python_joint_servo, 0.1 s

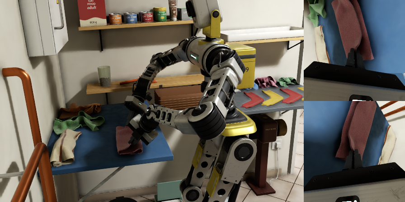R joints 50 59 -81 126 42 -42 -54, 395 -106 41, 42 51 -75, 60 46 65, 4. L joints 58 56 -89 126 38 -42 -47, 396 89 41, 43 -51 -75, -61 45 -65, 4. Torso joints 442. Base. Camera 455 1224 588, -12 -94 -31, -99 14 -5
right.servo_j([0.880, 1.033, -1.413, 2.198, 0.733, -0.740, -0.948])
right.gripper.move(0.004)
left.servo_j([1.008, 0.979, -1.558, 2.192, 0.664, -0.739, -0.814])
left.gripper.move(0.004)
torso.move(0.442)
base.move(0.000, 0.000, 0.000)

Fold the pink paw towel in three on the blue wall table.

right.servo_j([0.816, 1.036, -1.409, 2.228, 0.545, -0.735, -0.913])
right.gripper.move(0.006)
left.servo_j([0.944, 0.985, -1.554, 2.219, 0.481, -0.740, -0.791])
left.gripper.move(0.000)
